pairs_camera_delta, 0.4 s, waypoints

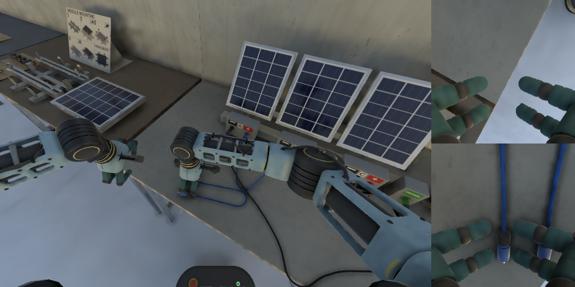R -77 137 632, 0 63 78, -21 76 -61, 21, tips 19 -20 108, 19 18 108, -19 18 107, -19 -18 107. L -280 68 560, -4 34 94, -16 93 -34, 31, tips 19 23 109, 19 -23 109, -19 -23 109, -19 23 109. Base. Head 0 51. Camera 1460, 0 -63 -78

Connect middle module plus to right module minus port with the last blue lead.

R: position x=+1 y=+8 z=+9 rotation rx=+0.1 ry=+0.0 rz=+0.1 grip=+1 thumb thumb_x=+0 thumb_y=+2 thumb_z=+1 index index_x=+0 index_y=+0 index_z=+2 middle middle_x=+0 middle_y=+0 middle_z=+2 ring ring_x=+0 ring_y=+0 ring_z=+2 | L: position x=+0 y=+0 z=+0 grip=-1 thumb thumb_x=+0 thumb_y=+0 thumb_z=+0 index index_x=+0 index_y=+0 index_z=+0 middle middle_x=+0 middle_y=+0 middle_z=+0 ring ring_x=+0 ring_y=+1 ring_z=+0 | base forward=+0 left=+0 turn_left=+0.0
